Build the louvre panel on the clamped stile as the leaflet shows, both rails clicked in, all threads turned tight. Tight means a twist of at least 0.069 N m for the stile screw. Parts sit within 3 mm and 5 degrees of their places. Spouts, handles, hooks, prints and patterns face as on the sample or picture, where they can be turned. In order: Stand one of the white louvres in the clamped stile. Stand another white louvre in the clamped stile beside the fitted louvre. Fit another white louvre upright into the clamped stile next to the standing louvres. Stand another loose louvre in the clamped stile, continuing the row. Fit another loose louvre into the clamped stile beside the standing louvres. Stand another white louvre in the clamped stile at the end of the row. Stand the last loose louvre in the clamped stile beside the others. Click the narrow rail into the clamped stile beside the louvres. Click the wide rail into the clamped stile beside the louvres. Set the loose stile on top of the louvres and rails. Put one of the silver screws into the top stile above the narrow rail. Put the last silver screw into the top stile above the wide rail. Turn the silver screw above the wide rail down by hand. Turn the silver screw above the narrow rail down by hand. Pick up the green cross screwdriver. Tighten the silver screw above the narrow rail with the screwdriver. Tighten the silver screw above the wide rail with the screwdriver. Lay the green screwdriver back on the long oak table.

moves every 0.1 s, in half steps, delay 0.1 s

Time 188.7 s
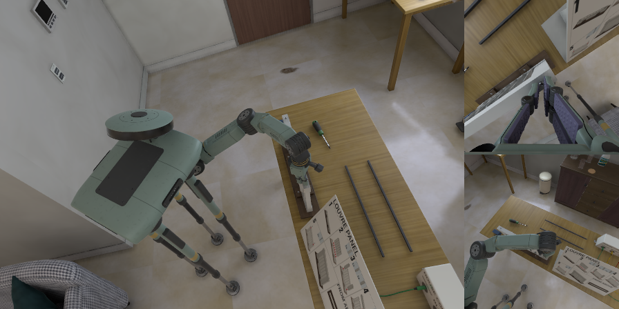C552 R503776405500600498436499423007e455751474

R507500505500610500500
R507500502499608498500e497492500
R508500501499608498500
R508500501502610499500
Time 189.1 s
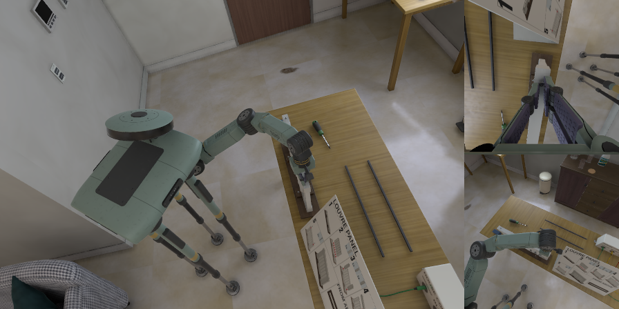C552 R504776405499600498401499486007e455751473

R509500498502610499500e501500489
R509500498500608500500e498492491
R507500497500610500500e501498489
R506500495499608498500
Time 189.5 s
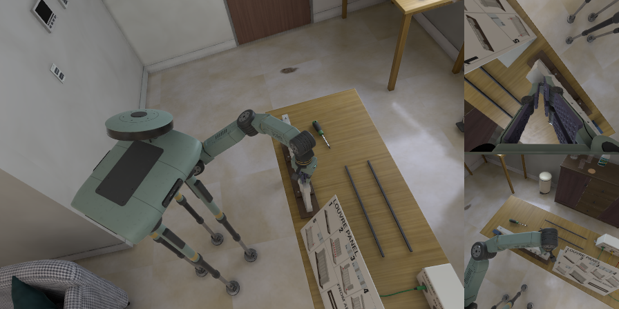C552 R506776405498600499423499563007e456750471

R505502493499610498500
R505502493500610500500e497490490
R502502493502610499500
R502502493500610497500
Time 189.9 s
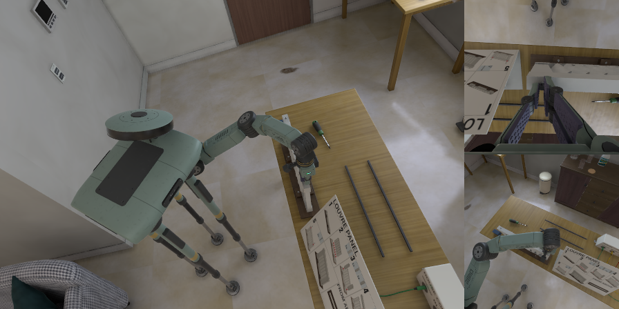C552 R506776403498600501505499600007e456750468

R499502493500608500500
R498502494500600500500
R499502496500562500500
R502502499500522500500
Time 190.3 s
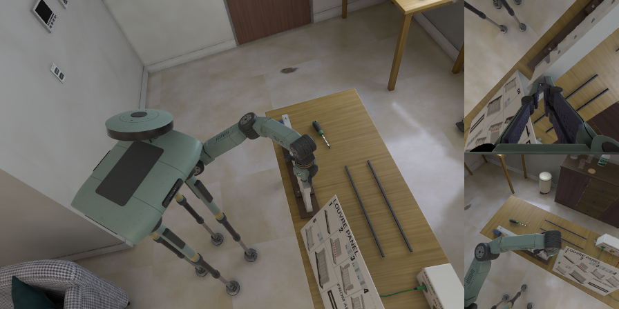C552 R506776403499600502565500576007e457752467

hold
hold
R502502499499500498507
hold
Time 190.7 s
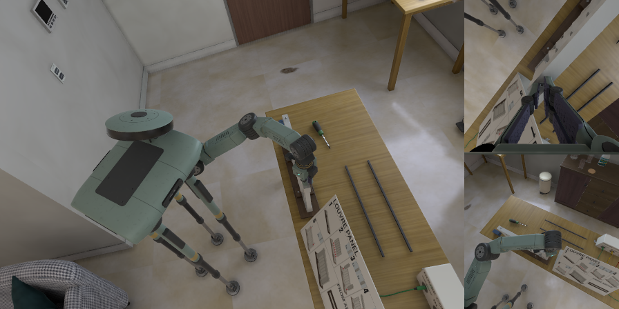C552 R506776402499600501569500573008e457752467

hold
hold
R500498500500490500500
R503498503500450500500
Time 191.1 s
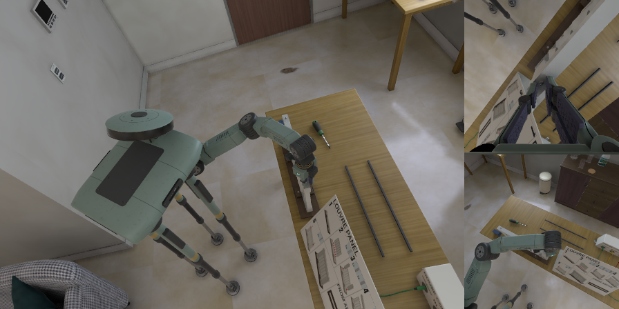C552 R506776402499600501566500575014e457752467

R502496506500406500500
R501498507500386500500
R501498507500384500500
R501500507498384501500
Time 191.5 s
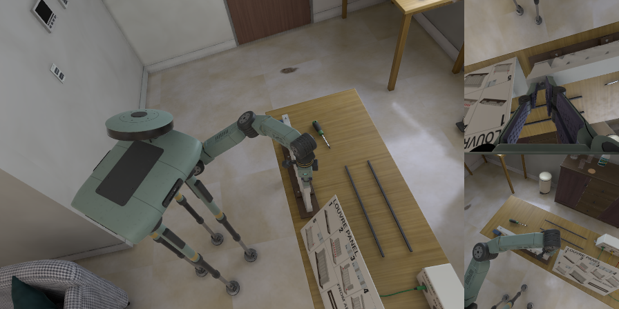C552 R506776403499600501505499600014e456750468

R499500506498382501500
R497500505500384500500
R495498507500384500500
R494500505498384501500
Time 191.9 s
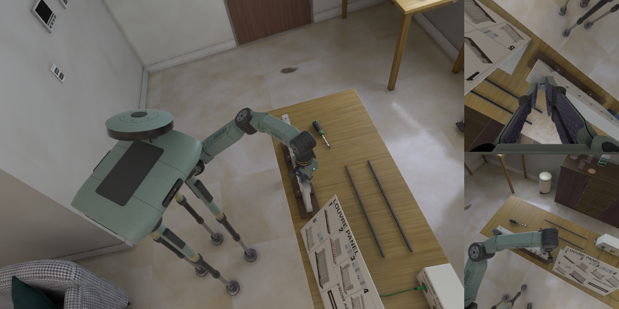C552 R506776405499600499425500567014e454747471

R494500502498382501500
R494500502500382500500
R493500501500384500500
R493500498498384501500e491486508
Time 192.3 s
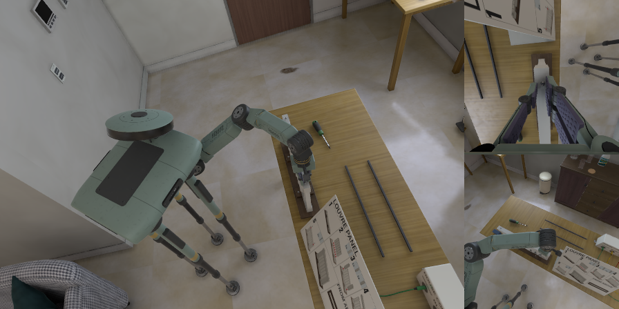C552 R504776405500600498404500473014e451741474

R493498498498382501500e498496504
R493500495498380501500e501502502
R496500495498382501500e502502499
R498500494500382503500
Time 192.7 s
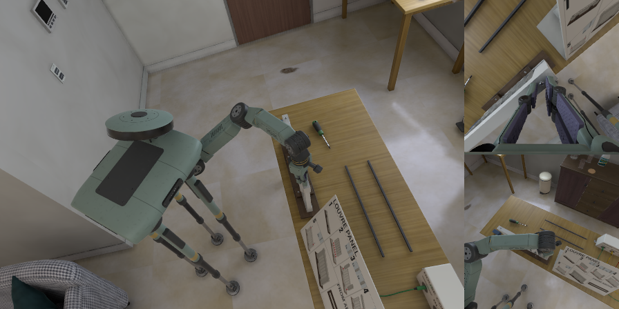C552 R503776405502600498460498408014e450741475

R499500493500380503500e502502493
R499500493500382500500
R502502493500386500500e505504491
R502500493498382501500
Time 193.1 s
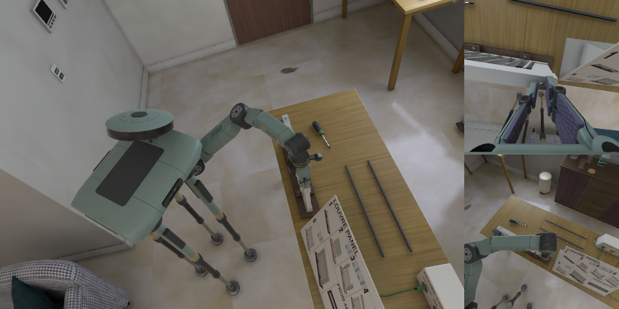C552 R503776403502600499537498407014e450740474

R505502493500382503500e498494488
R506500495500384503500e506504488
R506502498498384501500e505504491
R507502499500380503500
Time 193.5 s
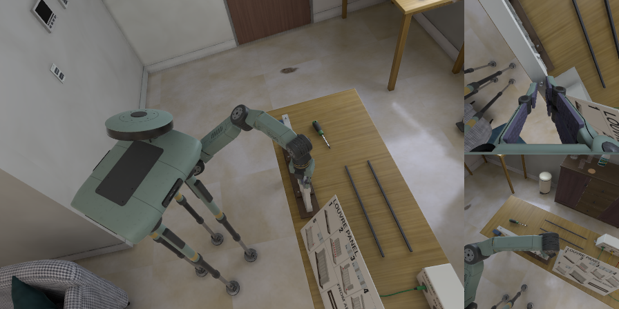C552 R505776402501600500598499482014e451741471

R506500501501392502485
R504498499500434500500
R503500500500476500500
hold
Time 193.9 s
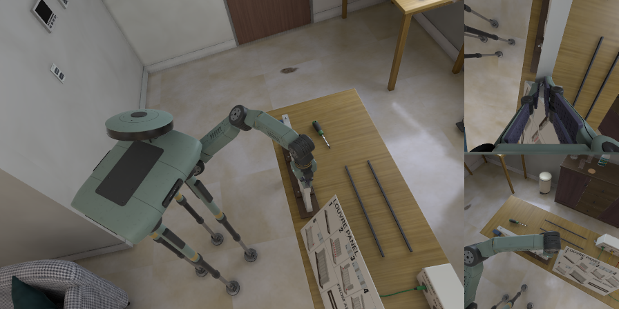C552 R505776402500600500594500534008e450738469

hold
hold
hold
hold
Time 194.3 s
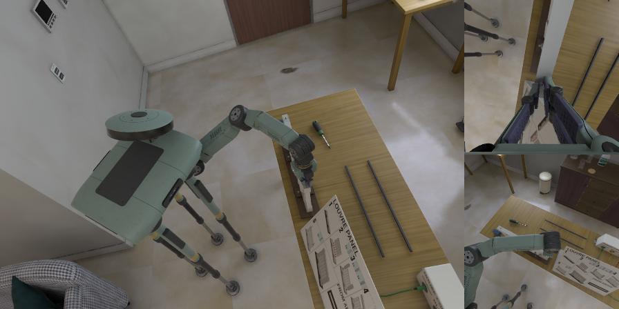C552 R505776402500600500594500534007e450738469

R498500501500550500500
R494500499500598500500
R494500502500614500500
R494500502500618500500
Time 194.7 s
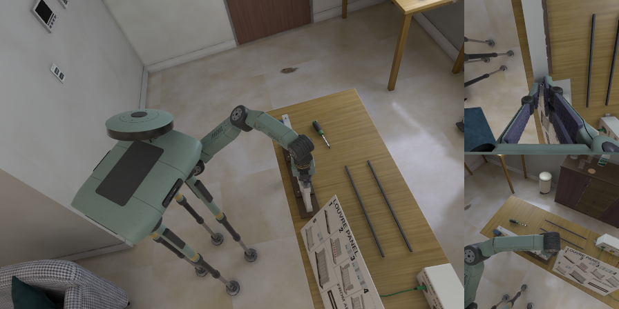C552 R504776402500600500599500488007e451740470

R494500505500618500500
R495500507500616500500
R497500505500616500500
R498500507500616500500e512526506
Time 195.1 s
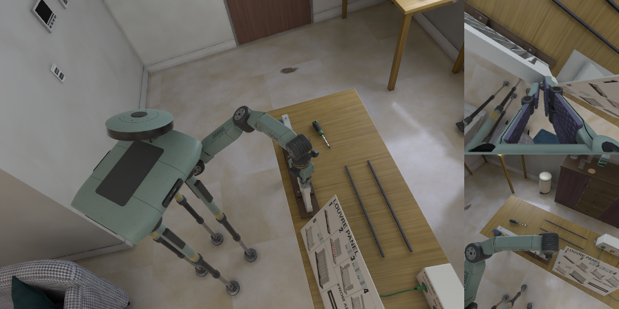C552 R503776403500600500543500409007e453745472

R499500508500616500500
R501500507500618500500
R501502507500616500500
R502502506500614500500
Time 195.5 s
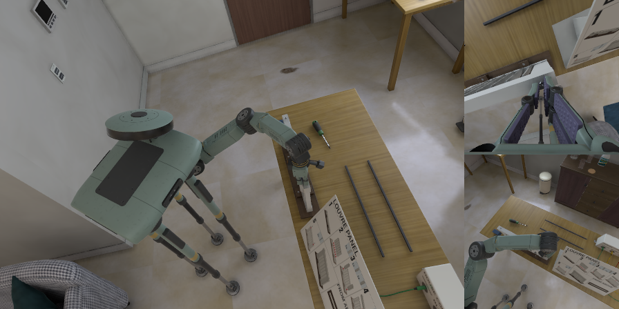C552 R503776404500600500457500410007e455750473

R505502506500616500500e500502503
R505502506500616500500e498496501
R505502503500616500500
R507502502500614500500
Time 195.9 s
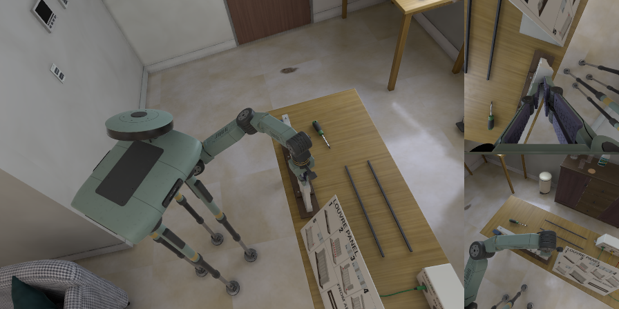C552 R504776405500600499406500466007e455750473

R506502501502616499500e499494496
R507502499502620499500
R506502498501618502500
R505502496501614502500e502504493
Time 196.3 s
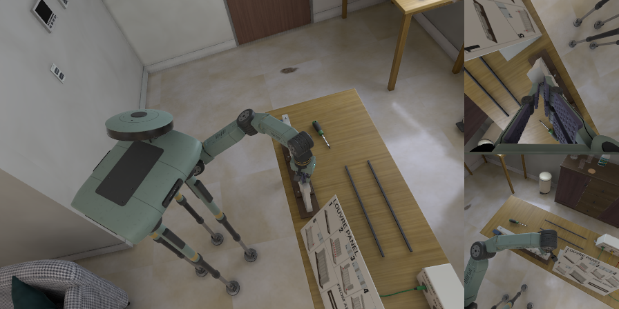C552 R506776405500600500414500552007e455750472

R505502496500616500500e497492497
R502502496500616500500
R501502494500618500500
R501502494500618500500
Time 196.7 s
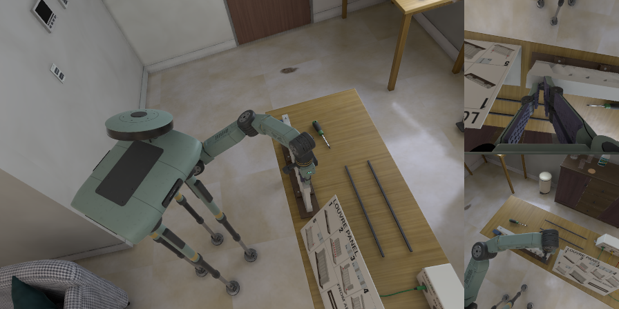C552 R506776404500600500485500599007e456751471

R498502494502618499500
R496502495502608499500
R499502498500566500500
R498502501500522500500
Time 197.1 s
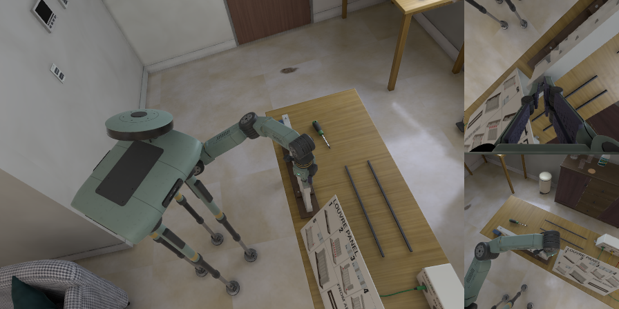C552 R506776403500600500562500579007e457753469

hold
hold
R500500500500500500500
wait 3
R500500500500500500510
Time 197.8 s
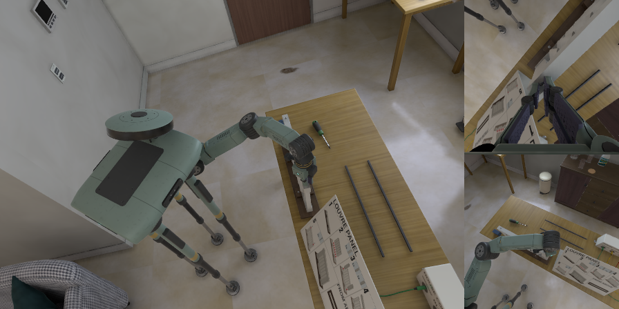C552 R506776402500600500565500576007e457753469

R500500500500500500507
hold
hold
R500500500500496500500
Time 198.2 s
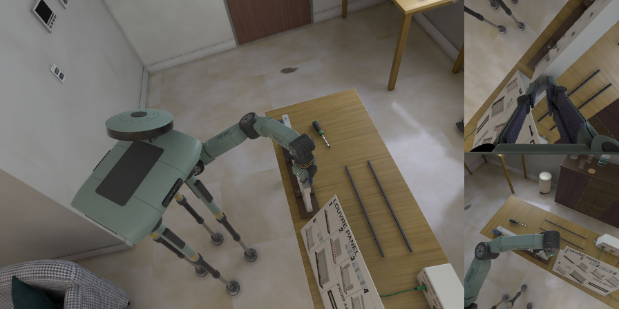C552 R506776403500600500565500576018e457753469

R500500503500460500500
R502498506500412500500
R503498507500388500500
R501498507500386500500
